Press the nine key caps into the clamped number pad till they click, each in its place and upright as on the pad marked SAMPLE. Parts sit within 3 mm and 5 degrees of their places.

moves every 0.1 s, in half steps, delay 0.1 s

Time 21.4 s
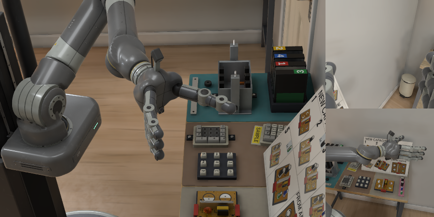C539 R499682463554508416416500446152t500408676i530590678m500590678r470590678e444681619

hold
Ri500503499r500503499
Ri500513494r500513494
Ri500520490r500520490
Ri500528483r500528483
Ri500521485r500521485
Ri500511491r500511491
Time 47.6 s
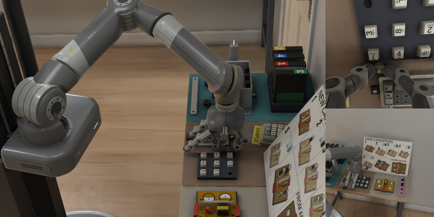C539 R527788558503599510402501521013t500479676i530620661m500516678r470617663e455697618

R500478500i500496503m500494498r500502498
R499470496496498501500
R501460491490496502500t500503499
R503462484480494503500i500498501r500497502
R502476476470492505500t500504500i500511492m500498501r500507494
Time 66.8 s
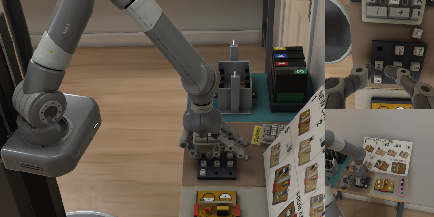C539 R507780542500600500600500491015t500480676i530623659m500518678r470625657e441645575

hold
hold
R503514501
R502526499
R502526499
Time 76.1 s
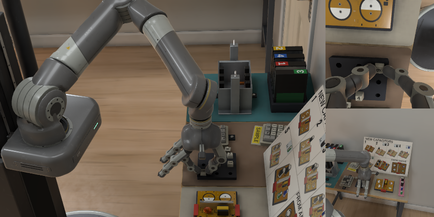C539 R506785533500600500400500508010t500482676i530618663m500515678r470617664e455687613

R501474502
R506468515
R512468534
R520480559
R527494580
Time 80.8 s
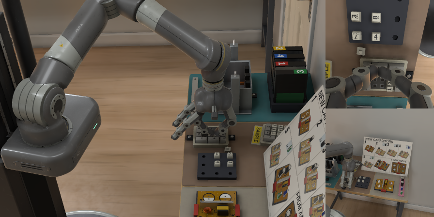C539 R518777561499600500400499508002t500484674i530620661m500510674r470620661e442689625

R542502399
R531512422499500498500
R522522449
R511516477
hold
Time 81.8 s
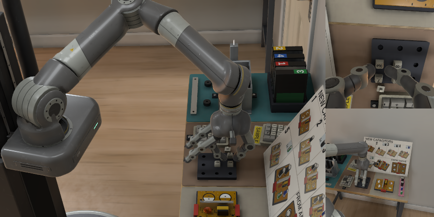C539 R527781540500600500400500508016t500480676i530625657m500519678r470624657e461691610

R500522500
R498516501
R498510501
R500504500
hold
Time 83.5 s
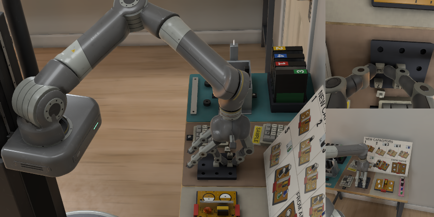C539 R527785540500600500400500508011t500482676i530618662m500517678r470618663e461694611

R492468518
R480468539r500497502
R464478569
R451494593
R444500604
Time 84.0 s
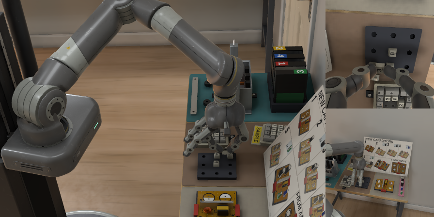C539 R522777549500600500400500508011t500483676i530613666m500517678r470613666e453689616

R447502600
R460506577
R474512550
R487516524
R496518508
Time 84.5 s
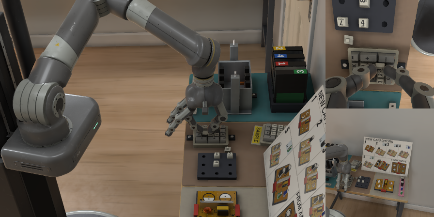C539 R511778571500600500400500508011t500483676i530613666m500517678r470613666e432690630

R500516500
hold
R499502498
hold
hold
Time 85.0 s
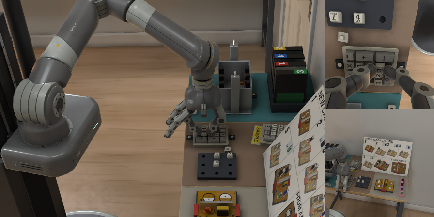C539 R510782573500600500400500508011t500483676i530613666m500517678r470613666e433692630

hold
R503500501
hold
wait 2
Rt500501500m500498500
Rt500501500m500499500
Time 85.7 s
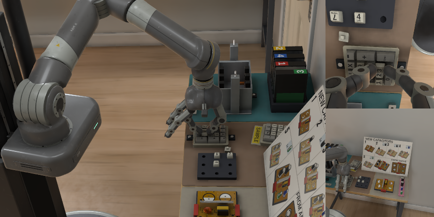C539 R510782573500600500400500508010t500483676i530613666m500517678r470613666e433692630

Rt500498500m500501500
Rt500497500m500503500
Rt500496500m500504500
hold
hold
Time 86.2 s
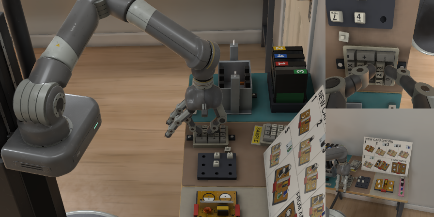C539 R510782573500600500400500508015t500481676i530613666m500519678r470613666e433692630

Rt500498500
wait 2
R500498500500502506500
R497494499500502513500t500501500
R478492499501500515500t500499500i500503498r500503498
R460494502501500515500i500507495r500507494
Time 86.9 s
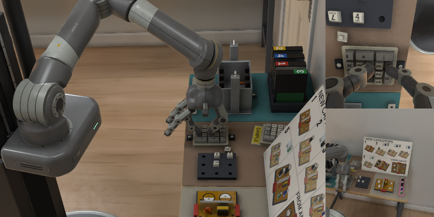C539 R510781573497600500400497509020t500478676i530613666m500521678r470613666e435691629

R469514503t500499500i500508494r500509493e499506503
R490534502500500504500i500507494r500508494e507526508
R497530499i500505496r500505496
hold
Rt500495504
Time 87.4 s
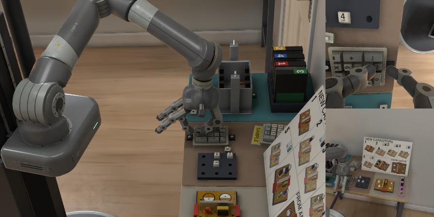C539 R505782573490600501401490509017t500481673i530622659m500521678r470624658e434691629

hold
R493520498t500497504i500501499m500498500r500504496
R492504501501500502500t500498502i500499501m500492498r500504496
R492484496499500498500t500505499i500494505m500482493r500501499
R502476482498500490500t500513495i500493506m500476489r500497503
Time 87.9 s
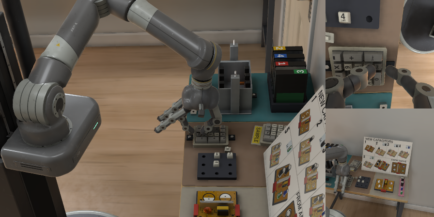C539 R505782573491600501401491509015t500480675i530624657m500519678r470620661e433690630

R513476461498500484500t500499501i500502498m500506502r500503497
R526488431500500487500r500505496
R538496407r500507494
R543500397
R540502400r500502498
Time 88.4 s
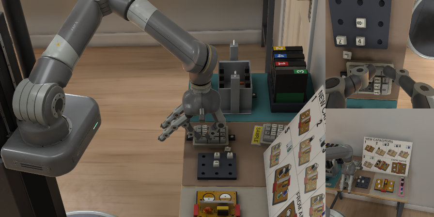C539 R510777559500600500400500509013t500481675i530624657m500517678r470623659e439688625

R529512423
R520520450
R511516477r500503497
hold
hold
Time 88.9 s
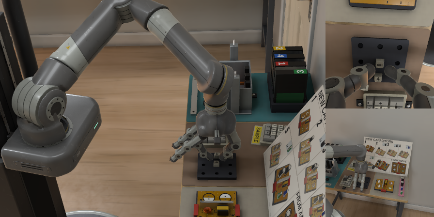C539 R517781541500600500400500509016t500480676i530625657m500519678r470622660e455688614

R498500501
hold
R498512501
R496524501
R497524499
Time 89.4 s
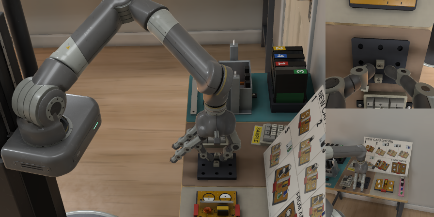C539 R517781541500600500400500509016t500480676i530625657m500519678r470622659e455689615

R499516498
R500508500
hold
hold
Rt500504500m500495500r500502498
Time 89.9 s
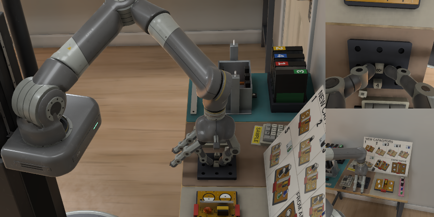C539 R517785541501600500400501509015t500480676i530625657m500519678r470622659e455691615

hold
Rt500504500m500495500
Rt500501500m500499500
Rt500502499i500496503m500496498r500501499
Ri500495505r500499500
R500500500t500503499i500495505m500495498r500499501
R498496501i500494505m500496499r500499500
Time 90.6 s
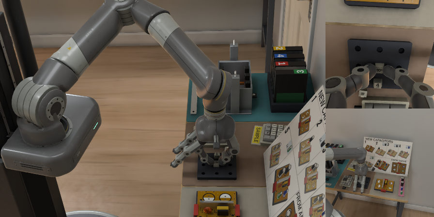C539 R517785541501600500400501509010t500482676i530622659m500515678r470619662e455691615

R500488500i500497502r500501499
R499478498
R502470510i500497502r500496503
R503466531
R505472560
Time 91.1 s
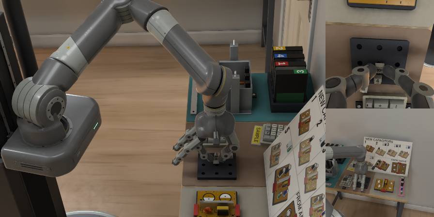C539 R517781542501600500400501509010t500482676i530617663m500516678r470618663e454688615

R507488589e454514543
R510500607
R512502613
R510502597
R507508570
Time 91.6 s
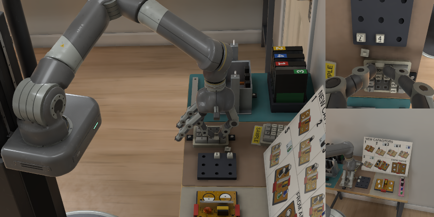C539 R519777563501600500400501509010t500482676i530614665m500515678r470614666e441691626

R504514541
R501518515
R500516500
R499512498
R500506500
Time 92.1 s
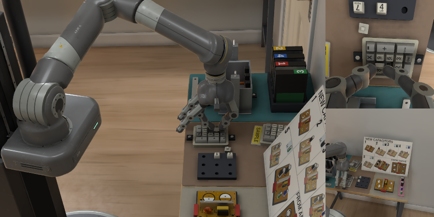C539 R520781576500600500400500509010t500482676i530614665m500515678r470614666e438695629

hold
hold
Rt500501500m500498500
Rt500501500m500499500
Rt500498500m500501500
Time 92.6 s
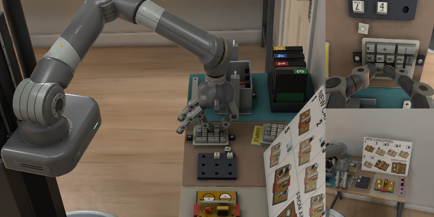C539 R520782576500600500400500509010t500482676i530614665m500516678r470614666e438695629

Rt500497500m500503500
Rt500496500m500504500
Ri500501499r500501499
Ri500506496r500506496
Ri500508494r500508494
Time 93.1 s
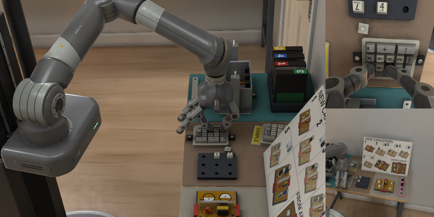C539 R520782576500600500400500509018t500478676i530615665m500520679r470614665e438695629

Ri500507494r500508494
Ri500504496r500505496
Ri500505496
Ri500503497r500502498
Ri500505496
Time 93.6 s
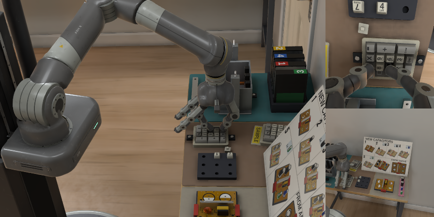C539 R520782576500600500400500509019t500478676i530622659m500520679r470624658e438695629

R500500500500500504500i500502498
R500496500500500511500
R490492502502500516500
R469490503502500516500
R465502504502500512500
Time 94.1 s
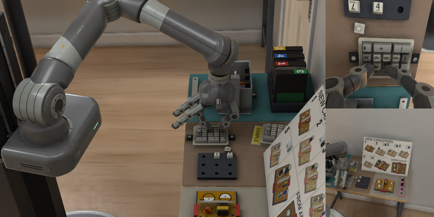C539 R518781577492600500401492509019t500478676i530625657m500520679r470625657e440693627

R480526503
R497532499
R497530499t500498501
R494526500t500496502
Rt500495503
